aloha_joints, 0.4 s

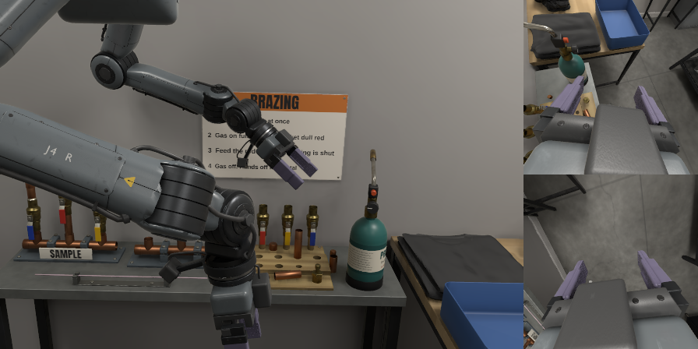R joints -49 24 12 119 -36 -54 57, 176 -359 1015, 17 -4 -98, -21 -98 0, 94. L joints -29 29 -13 115 -17 -24 18, 375 171 1091, 67 -42 -62, -53 -85 0, 94. Torso joints 756. Base. Camera 98 -937 1472, 15 94 -32, 99 -15 3
[-0.502, 0.501, -0.221, 2.013, -0.297, -0.419, 0.310, 1.00, -0.862, 0.424, 0.201, 2.076, -0.623, -0.946, 1.001, 1.00, 0.756, 0.000, 0.000, 0.000]

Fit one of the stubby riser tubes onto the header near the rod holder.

[-0.502, 0.501, -0.222, 2.013, -0.296, -0.419, 0.309, 1.00, -0.863, 0.424, 0.202, 2.076, -0.624, -0.945, 1.001, 1.00, 0.756, 0.004, -0.002, 0.165]
